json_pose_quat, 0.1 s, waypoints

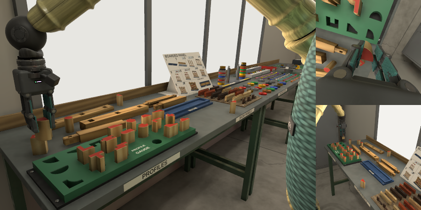R 813 131 130, 0 0 -100, 34 94 0, 31. Base. Camera 300 518 354, 37 -88 -29, -92 -39 1
{"arm": {"position": [0.813, 0.131, 0.130], "rotation": [0.002, 0.175, 0.985, 0.000], "gripper": 0.031}, "base": [0.000, 0.000, 0.000]}

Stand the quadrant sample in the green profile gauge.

{"arm": {"position": [0.811, 0.131, 0.130], "rotation": [0.002, 0.171, 0.985, 0.000], "gripper": 0.021}, "base": [0.000, 0.000, 0.001]}
